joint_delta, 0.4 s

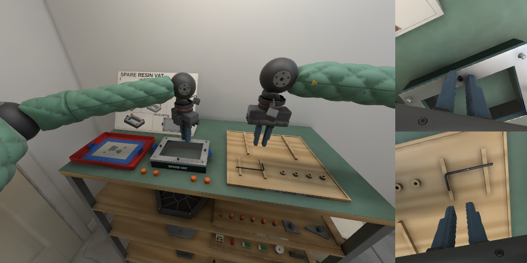R joints 120 66 -100 135 -69 94 -95, 514 -271 102, -1 0 -100, 28 96 0, 16. L joints 95 28 -82 113 98 -97 -148, 648 -28 53, 0 -1 -100, -80 -60 1, 15. Torso joints 457. Base. Camera 150 -14 379, 85 -11 -51, -13 -99 0

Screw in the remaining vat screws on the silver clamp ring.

R493487505499498495473500 L507500504497509494542500 B500500500
